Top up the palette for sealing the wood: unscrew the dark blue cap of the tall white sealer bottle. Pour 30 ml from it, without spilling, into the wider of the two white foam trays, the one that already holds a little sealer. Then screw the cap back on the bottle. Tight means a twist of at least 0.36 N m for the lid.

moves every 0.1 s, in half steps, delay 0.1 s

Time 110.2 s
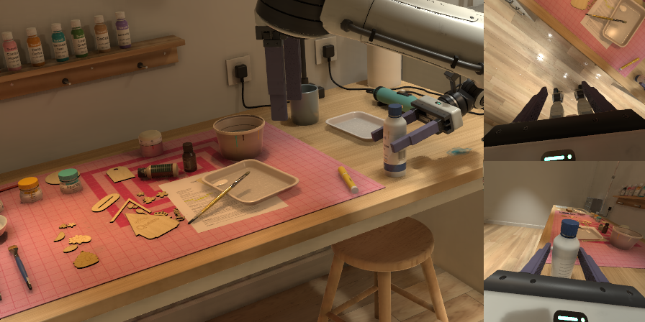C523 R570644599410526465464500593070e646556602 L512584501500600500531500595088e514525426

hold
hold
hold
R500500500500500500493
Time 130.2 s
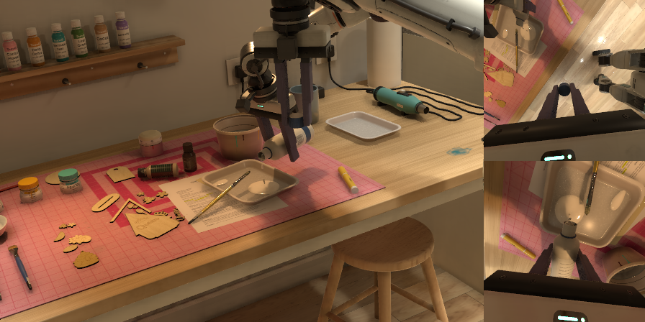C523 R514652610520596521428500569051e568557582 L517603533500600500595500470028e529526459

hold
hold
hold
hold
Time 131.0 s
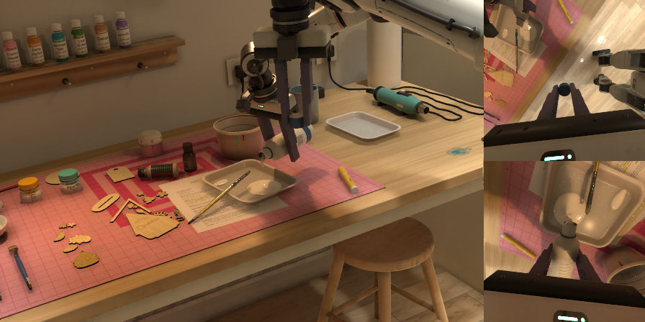C523 R514652610520596521428500569051e568557582 L517603533500600500595500470028e529526459

hold
hold
hold
R500500500
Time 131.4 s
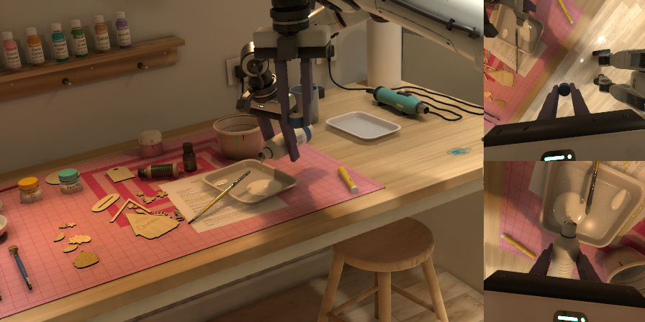C523 R514652610520596521428500569051e568557582 L517603533500600500595500470028e529526459

hold
hold
hold
R500498500499500503500
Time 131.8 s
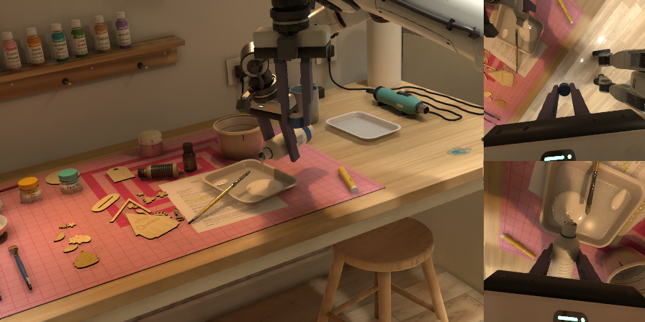C523 R514652610520596521428500569051e568557582 L517603533500600500595500470028e529526459

R499500498495500504500e513504512
R497502497487500511500
R496500495479500519500
R493486494475500525500
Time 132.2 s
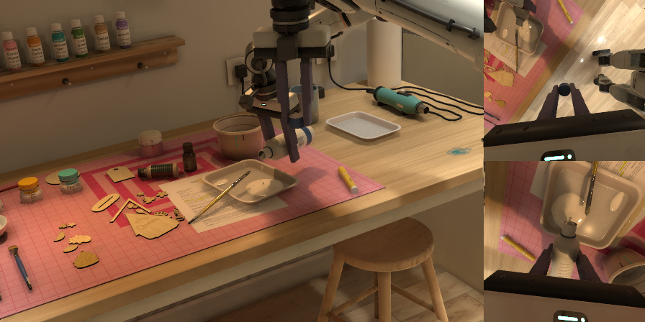C523 R514652610514598514428500569051e571558585 L517603533500600500595500470028e529526459

R490476491474500526500
R489472489472500526500
R489472487474500526500
R491476482477500522500
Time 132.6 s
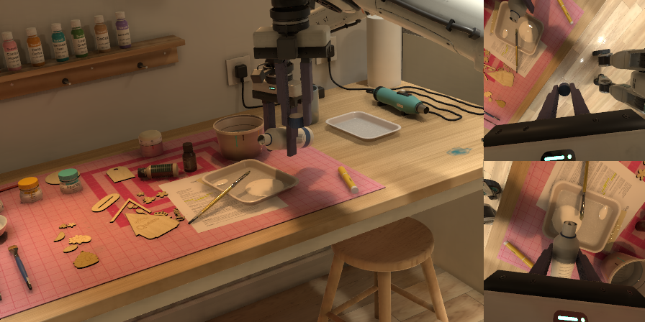C523 R512647608494600494428500569051e583555594 L517603533500600500595500470028e529526459

R492478473478500520500
R492478462475498518500
R491476454471496520500
R491476445469494521500
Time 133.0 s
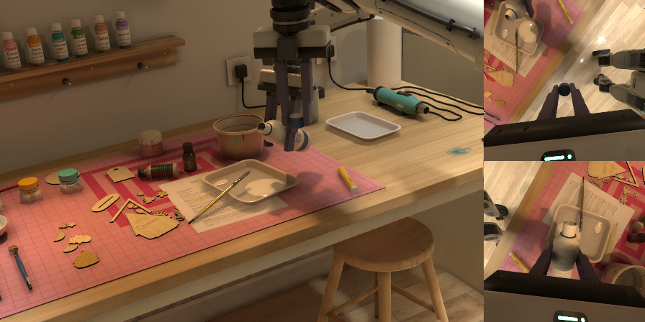C523 R510642601479595475427502568051e592556599 L517603533500600500595500470028e529526459

R492476441469494521500
R492476436469496521500
R492478432469494521500
R492480430470494523500
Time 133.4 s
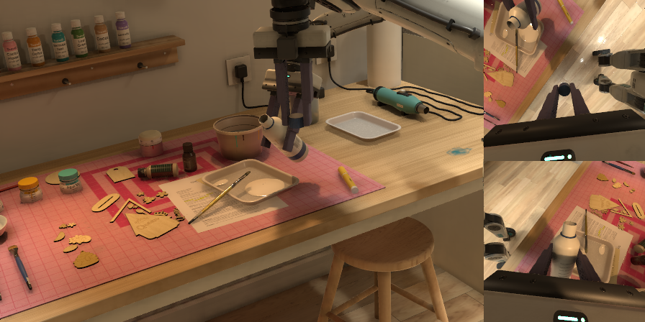C523 R508637587467582454424505564051e600560601 L517603533500600500595500470028e529526459

R493482428470494523500
R496484424472494522500e522520502
R498486419472492522500e517522500
R501488416471492524500e516530498
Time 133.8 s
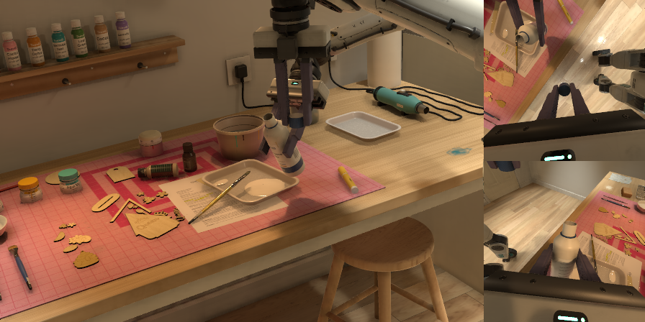C523 R507634571457563436420506559051e605565602 L517603533500600500595500470028e529526459

R503490411471492524500
R507490405473492524500
R511492397474492521500
R516494395478492520500 L499506498
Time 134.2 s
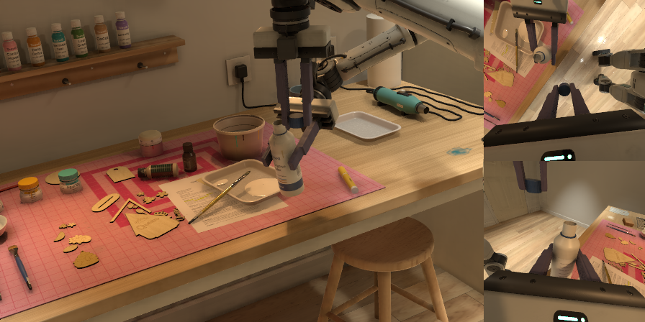C523 R508631550452539422415503553051e608572601 L517603533500600500595500470028e529526459

R520496398482490516500 L500514500
R522498408490492508500 L500520500
R519500422497494503500 L500524500
R513498456e493502498 L500520500
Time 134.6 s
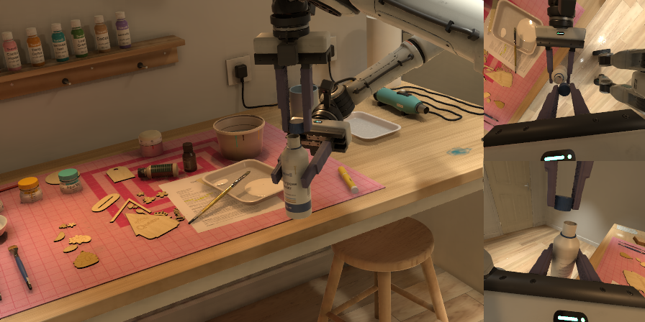C523 R512631529453526415412500548051e610580599 L517606533500600500595500470028e529527459

R506500487500498500500e492494501 L500514500
R501500502e496494501
Re500500500
hold
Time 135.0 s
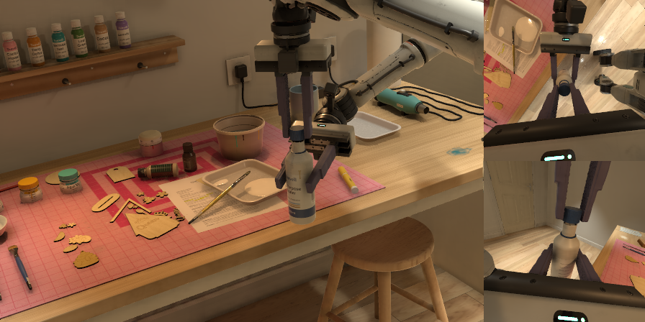C523 R513631525454526415412500547051e609579599 L517609533500600500595500470028e528529460

hold
hold
hold
hold
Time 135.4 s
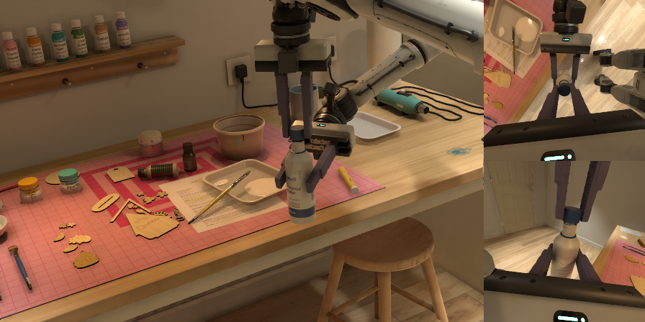C523 R513631525454526415412500547051e609580599 L517609533500600500595500470028e528529460

hold
hold
L500502500
L500504500
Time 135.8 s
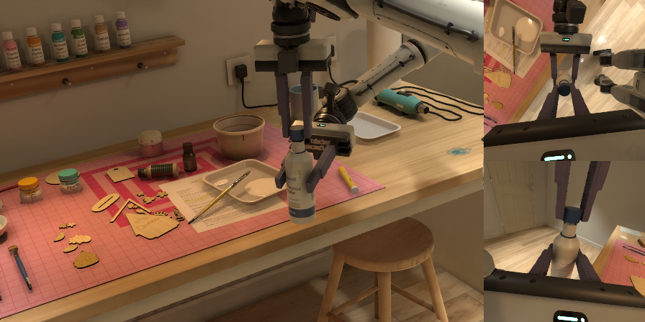C523 R513631525454526415412500547051e609580599 L517609533500600500595500470028e528528460

L500508500
L500512500
L500516500
L500516500
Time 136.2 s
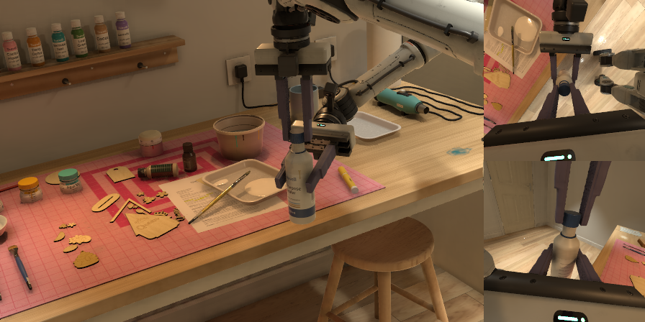C523 R513631525454526415412500547051e609580599 L517611533500600500595500470028e528529460

L500516500
L500514500
hold
hold
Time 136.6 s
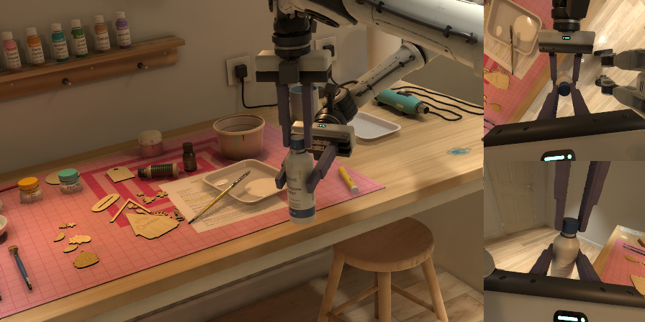C523 R513631525454526415412500547051e609580599 L517614533500600500595500470028e528531460

R499496498
hold
hold
hold
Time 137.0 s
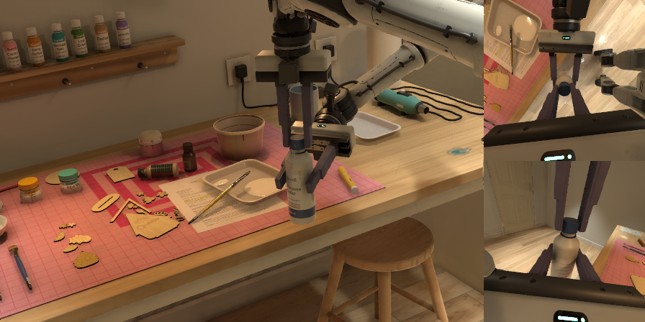C523 R513631525454526415412500547051e609580599 L517614533500600500595500470028e528531460

hold
hold
hold
L502504499500520500500
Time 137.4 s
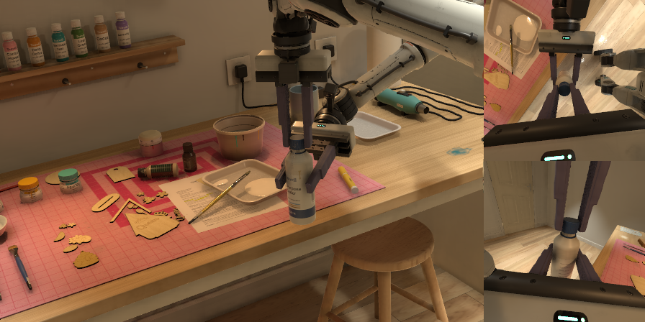C523 R513631525455526415412500547051e609580599 L517613533500600500595500470028e528531460

L502504499500546500500
L503504501499572498500
L501504502499590498500
L502504499500600500500
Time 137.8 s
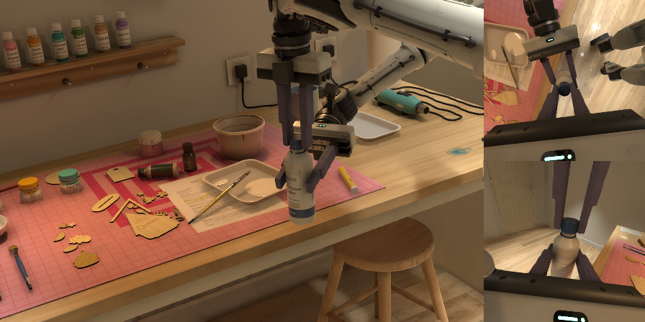C523 R513631525454525415412500547051e609580599 L517613533500600500576500435028e527532460

L502504499500602500500
L502504499500602500500
L500504500499602498500
L500504500497602499500
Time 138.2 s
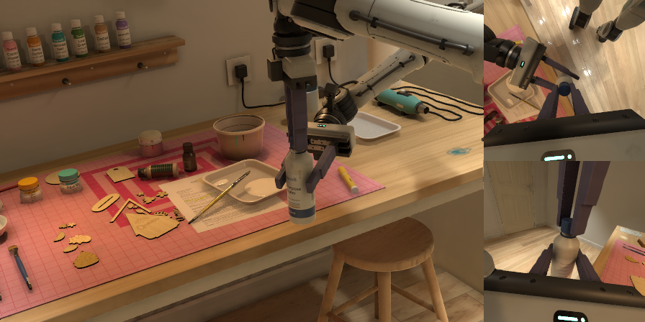C523 R513631525454525415412500547051e609580599 L517614533500600501509501400028e526534459

L500504500498600501500
L502504499500600500500
L502504499500602500500
L500504500500602500500
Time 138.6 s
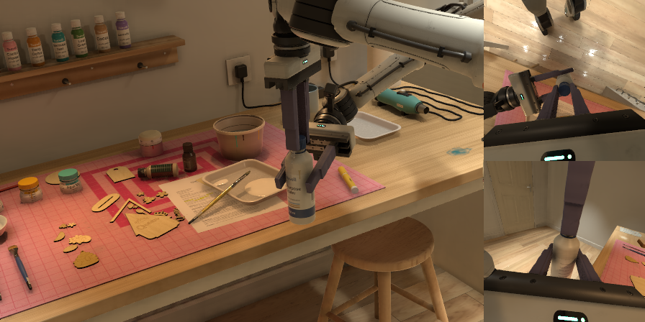C523 R513631525454525415412500547051e609580599 L517614533500600501438501421028e525537458

L500502500498602501500
L500502500498602501500
L500504500500602500500
L500504500500600500500
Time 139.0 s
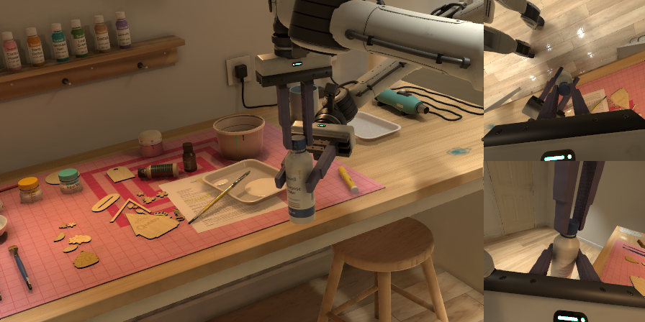C523 R513631525454525415412500547051e609580599 L517614533500600500401500486028e524539458

L500502500500600500500
L500502500498602501500
L500502500500602500500
L501502502500602500500
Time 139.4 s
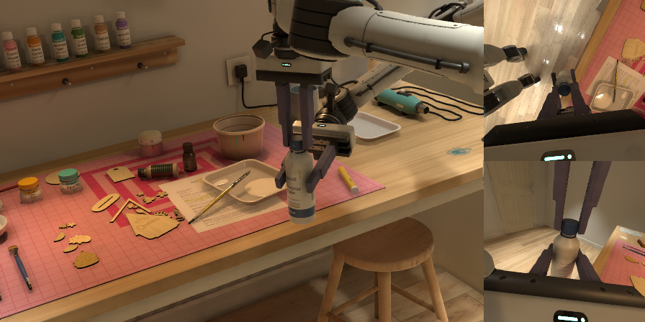C523 R513631525454525415412500547051e609580599 L517614533500600500419500559028e524541458

L500502500500602500500
L501502502500600500500
L500502500500598500500
L501502502500588500500
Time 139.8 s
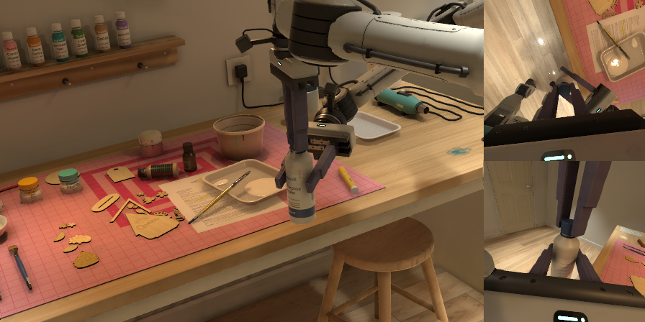C523 R513631525454526415412500547051e609580599 L517614533501600500482500598028e523543458

L501502502500574500500
L503502501500556500500
L502502499500538500500
L502500499500522500500
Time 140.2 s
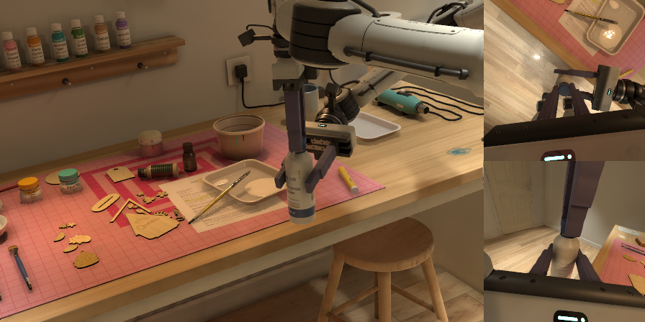C523 R513631525453526416413500549051e610580599 L517614533500600500530500596028e523544458

hold
L500502500500506500500
hold
hold
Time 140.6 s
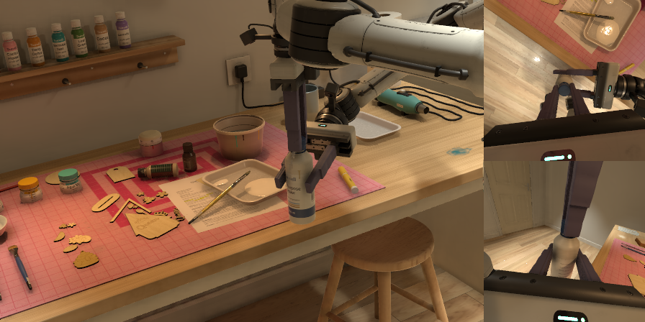C523 R513631525453526416413500549051e610580599 L517614533500600500535500594028e523544458

hold
hold
L500500500500504500532
hold
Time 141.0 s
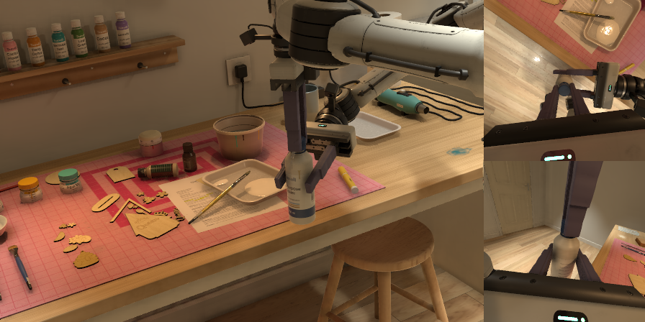C523 R513631525453526416413500549051e610580599 L517614533500600500534500594028e523544458

hold
hold
hold
L500500500
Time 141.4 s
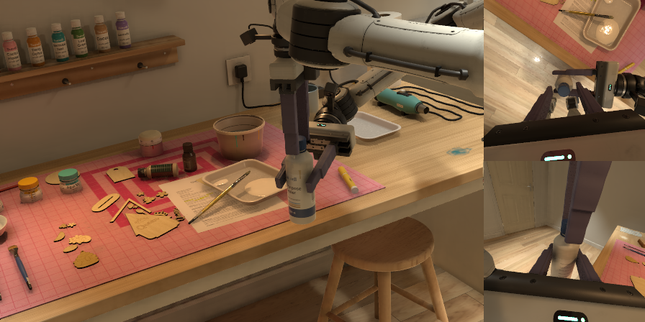C523 R513631525455526415412500547051e609580599 L517614533500600500536500593060e523544458

L500498500
L500486500
L501468497
L502448493
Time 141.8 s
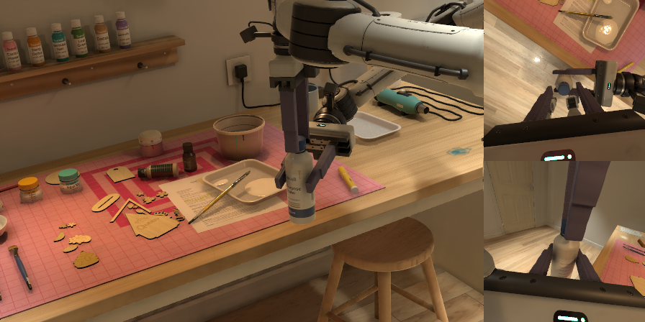C523 R513631525455526415412500547051e609580599 L517612533500600500536500593060e523544458

R503500503 L501436487
R512500515 L500436472
R524498527500502500500 L502446462
R540498547500504500500 L502466462e485472463
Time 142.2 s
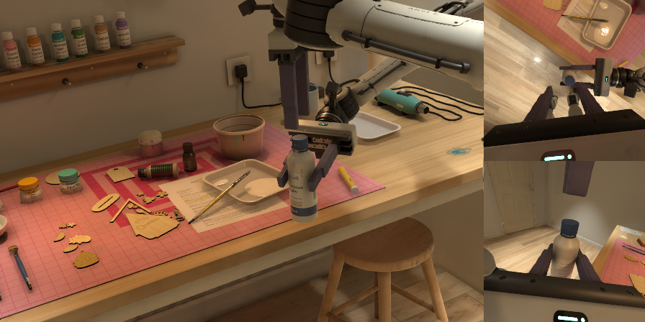C523 R515631527454526415412500547051e610579599 L517599528500600500536500593060e522537454

R553498563500506500500 L503484471
R561498573500508500500 L503496486
R564498576498508501500
R565498578498508501500 L500500500
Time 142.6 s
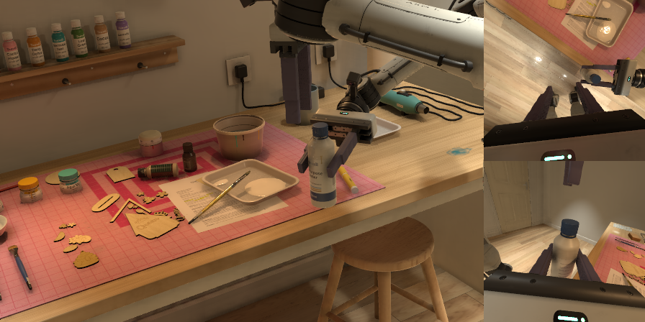C523 R527630542449526418415500552051e623574602 L518596523500600500536500593060e520533448

R563500578500510500500
R564500576499510498500
R565500578500510500500
R565502578500512500500
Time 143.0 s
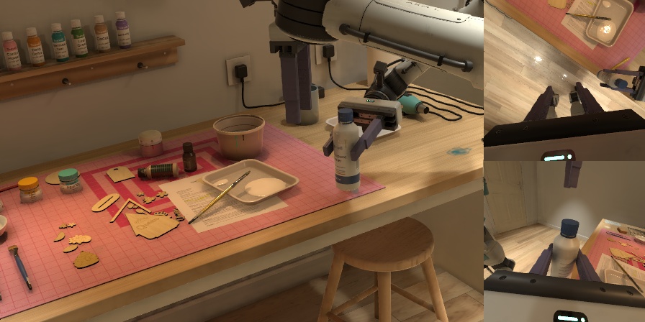C523 R541630559443526422419500559051e635566603 L518596523500600500536500593060e520533448

R565502578500514500500
R563504578500514500500
R563506578500516500500
R563510578500520500500
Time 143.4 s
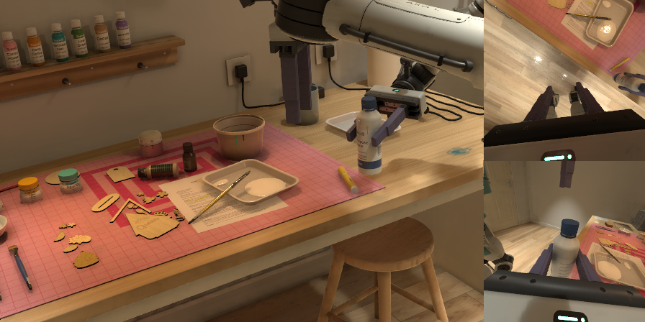C523 R555631577435526429426500567051e643558603 L518596523500600500536500593060e520533449

R561514579500524500500
R552522572500530500500
R541528561500532500500
R525532542500532500500
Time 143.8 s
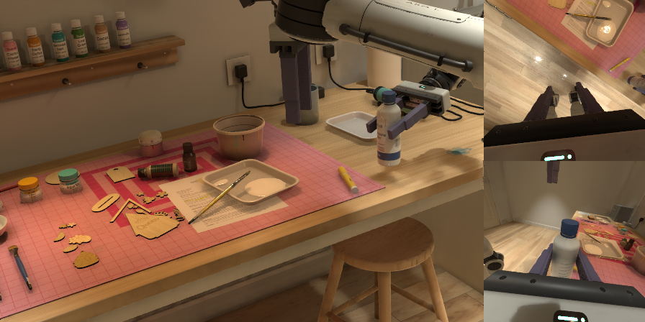C523 R568635593422526443441499581051e646554602 L518596523500600500536500593060e520533448

R512532525499528498500
R503530512499524498500
R500526506500518500500
R499520503500512500500
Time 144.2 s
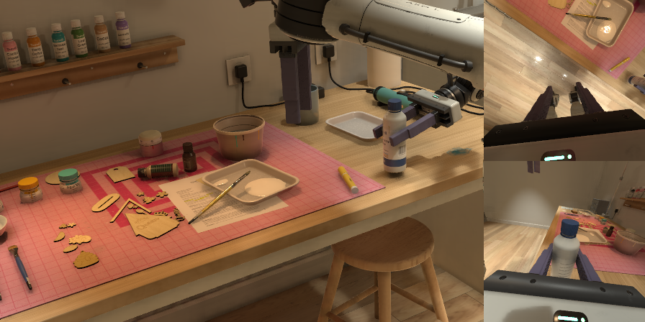C523 R570641599412526460459500591051e647554602 L518596523500600500536500593060e520533449

R499514503499508498500
hold
R502500499500502500500
hold
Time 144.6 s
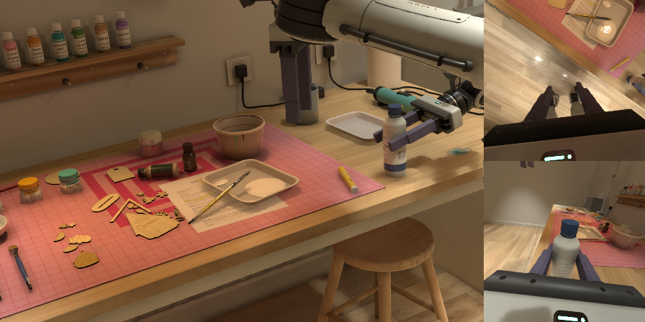C523 R570644599410526465464500593051e646556602 L518596523500600500536500593060e520533449

R500500500
hold
R500500500500500500540
R500500500500500500540
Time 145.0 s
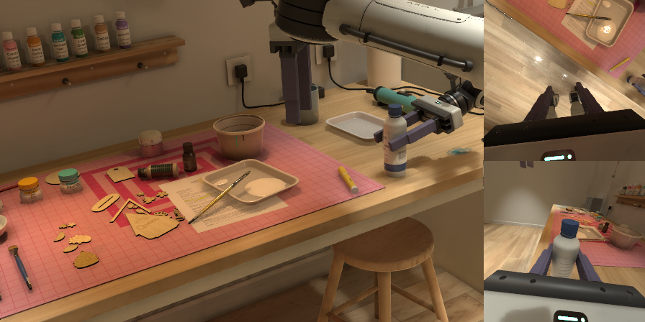C523 R570644599410526465464500593051e646556602 L518596523500600500536500593060e520533449

R500500500500500500540
R500500500500500500540
R500500500500500500540
R500502500500500500520
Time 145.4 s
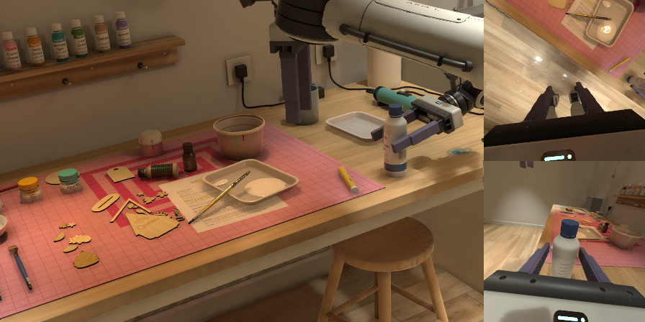C523 R570644599410526465464500593086e646556602 L518596523500600500536500593060e520533449

hold
hold
R503498501
R515492505
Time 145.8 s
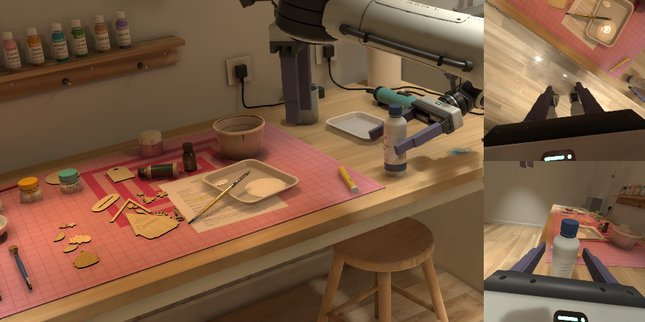C523 R570644599410526465464500593095e646556602 L518596523500600500536500593060e520533449

R532486511
R552478518
R568472525
R574470529
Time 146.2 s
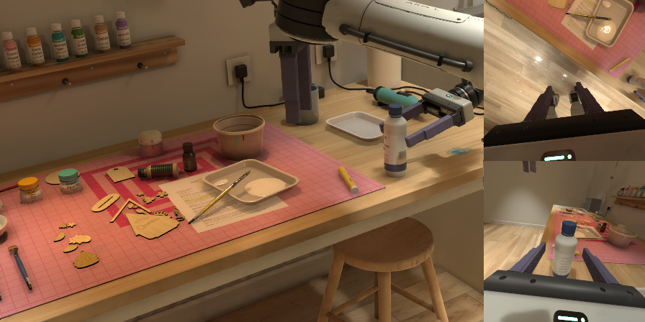C523 R579640603410526465464500593095e647553601 L518596523500600500536500593060e520533449

R569470527
R554478522
R536486514
R515494505
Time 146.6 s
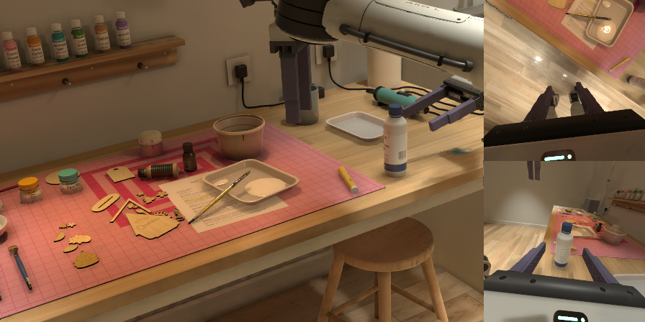C523 R592635608410526465464500593095e649548601 L518596523500600500536500593060e520533449

R504498500
R500500500
hold
hold
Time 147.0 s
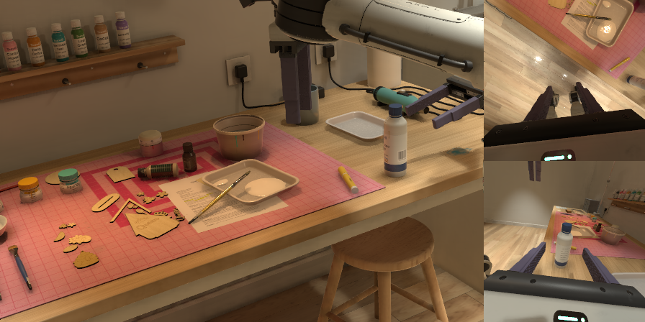C523 R594634608410526465464500593095e649548601 L518596523500600500536500593060e520533449

hold
hold
hold
hold
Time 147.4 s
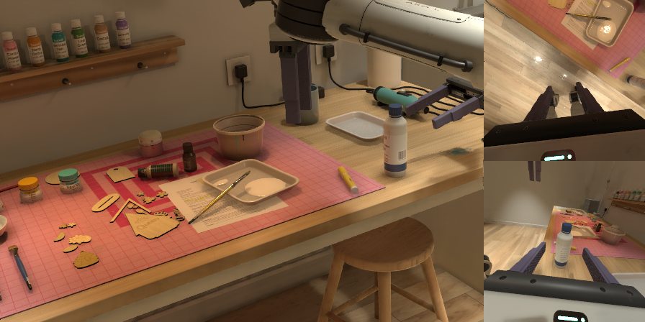C523 R593634608410526465464500593095e649548601 L518596523500600500536500593060e520533449

hold
hold
hold
hold
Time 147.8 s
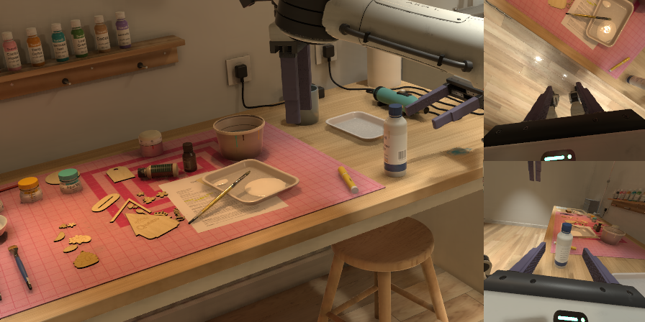C523 R593634608410526465464500593095e649548601 L518596523500600500536500593060e520533449

hold
hold
hold
hold
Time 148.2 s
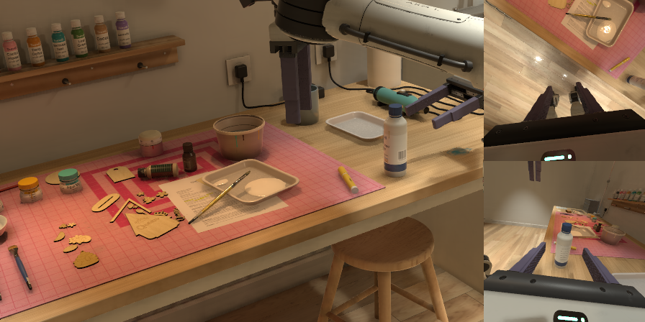C523 R593634608410526465464500593095e649548601 L518596523500600500536500593060e520533449

done
